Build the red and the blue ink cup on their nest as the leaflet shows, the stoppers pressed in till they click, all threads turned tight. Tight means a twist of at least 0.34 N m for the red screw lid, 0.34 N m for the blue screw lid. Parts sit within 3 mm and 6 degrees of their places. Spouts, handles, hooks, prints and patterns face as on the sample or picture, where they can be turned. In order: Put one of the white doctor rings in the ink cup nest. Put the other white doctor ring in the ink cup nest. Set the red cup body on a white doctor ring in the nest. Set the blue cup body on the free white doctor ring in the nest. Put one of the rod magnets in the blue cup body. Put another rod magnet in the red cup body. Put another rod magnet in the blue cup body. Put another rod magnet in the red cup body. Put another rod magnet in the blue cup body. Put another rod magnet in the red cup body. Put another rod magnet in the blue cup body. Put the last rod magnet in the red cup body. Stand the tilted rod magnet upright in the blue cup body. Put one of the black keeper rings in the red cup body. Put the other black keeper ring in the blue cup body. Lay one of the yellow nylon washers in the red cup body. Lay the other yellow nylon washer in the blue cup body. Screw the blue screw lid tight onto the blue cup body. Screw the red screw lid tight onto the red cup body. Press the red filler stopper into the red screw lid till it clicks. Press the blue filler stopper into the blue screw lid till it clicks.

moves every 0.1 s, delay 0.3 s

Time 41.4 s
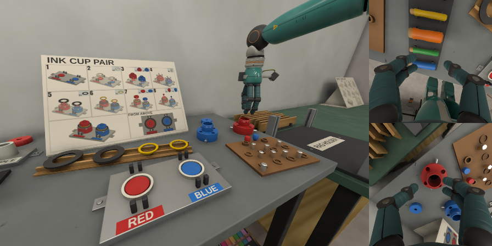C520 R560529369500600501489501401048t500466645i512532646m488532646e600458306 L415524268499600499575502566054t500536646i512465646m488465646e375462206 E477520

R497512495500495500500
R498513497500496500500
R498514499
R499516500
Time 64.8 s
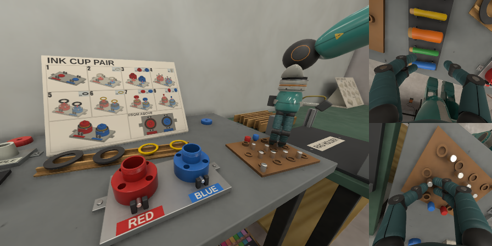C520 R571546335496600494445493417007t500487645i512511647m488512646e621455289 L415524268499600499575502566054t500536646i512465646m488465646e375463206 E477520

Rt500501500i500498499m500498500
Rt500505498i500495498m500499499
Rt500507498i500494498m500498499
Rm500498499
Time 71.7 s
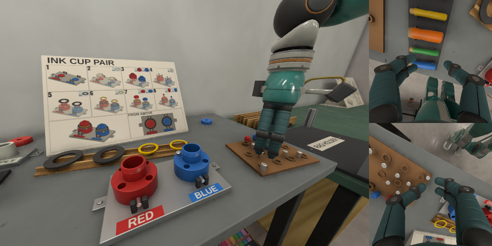C520 R544537306496600494442493419017t500482645i512517647m488516646e616453293 L415524268499600499575502566054t500536646i512465646m488465646e375463206 E477520

hold
R499502501
R499505503
R500507503
R500507502
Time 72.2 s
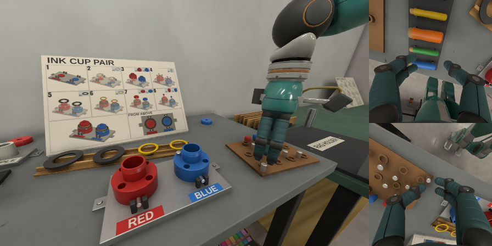C520 R544538306496600494442493419017t500482645i512517647m488516646e615454294 L415524268499600499575502566054t500536646i512465646m488465646e375462206 E477520

R500508501
R500509500
R500509500
R500508500
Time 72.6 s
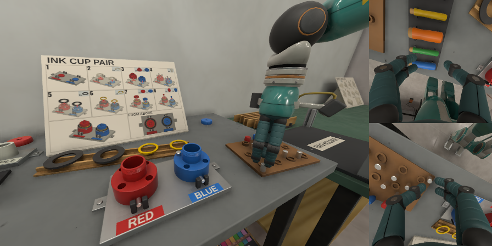C520 R543541307496600494442493419017t500482645i512517647m488516646e614456295 L415524268499600499575502566054t500536646i512465646m488465646e375462206 E477520

R500505500
hold
hold
hold
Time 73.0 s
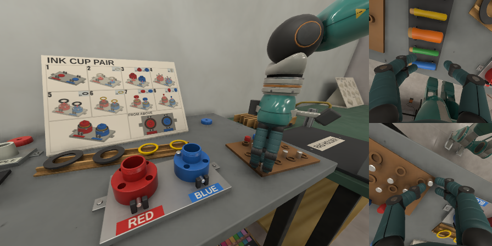C520 R543545307496600494442493419017t500482645i512517647m488516646e614457296 L415524268499600499575502566054t500536646i512465646m488465646e375462206 E477520

Rt500505500i500494500m500495500
hold
Rt500505500
Rt500505500i500494499m500495500
Rt500505500i500494499m500495500
Rt500499500i500499499m500495500
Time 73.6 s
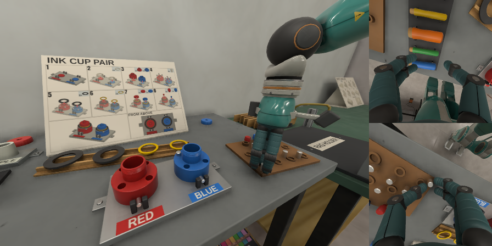C520 R543545307496600494442493419009t500486645i512512647m488513647e614457296 L415524268499600499575502566054t500536646i512465646m488465646e375462206 E477520

Rm500495500
Rt500504499i500497499m500499500
Rt500508497i500494498m500498498
Rt500509497
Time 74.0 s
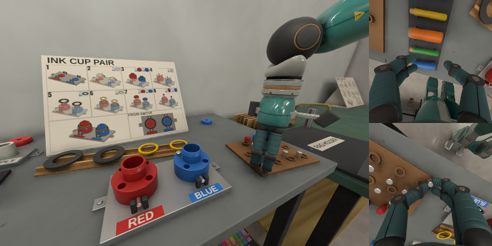C520 R543545307496600494442493419005t500487646i512511647m488508647e614457296 L415524268499600499575502566054t500536646i512465646m488465646e375462206 E477520

Rt500506498i500493498
hold
Ri500492497
hold
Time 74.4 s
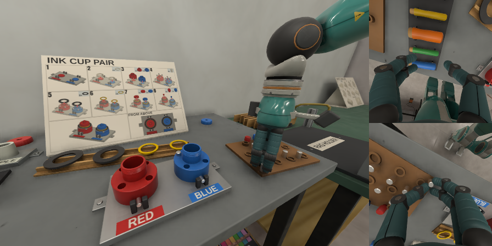C520 R543545307496600494442493419001t500490645i512511647m488505645e614457296 L415524268499600499575502566054t500536646i512465646m488465646e375462206 E477520

hold
R500494500
R499486500
R498474499
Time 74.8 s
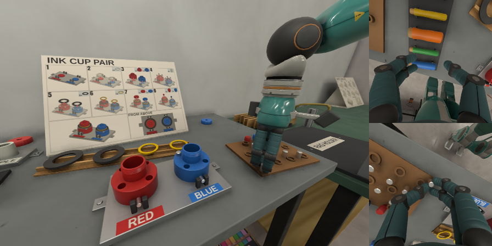C520 R543545307496600494442493419001t500490645i512511647m488505645e614457296 L415524268499600499575502566054t500536646i512465646m488465646e375462206 E477520

R495466499e501484495
R486466498
R475471496
R462481495499499500500
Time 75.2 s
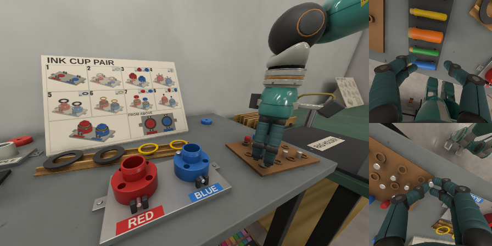C520 R543537307496600495442493419001t500490645i512511647m488505645e615453294 L415524268499600499575502566054t500536646i512465646m488465646e375462206 E477520

R453489494
R448494493500500500500
R446495493e449499526
R446495492
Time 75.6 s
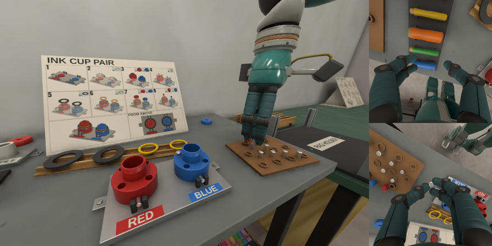C520 R530526305496600494443493418001t500490645i512511647m488505645e603451302 L415524268499600499575502566054t500536646i512465646m488465646e375462206 E477520

R447495492
R446495493
R446496493501499501500
R447496493
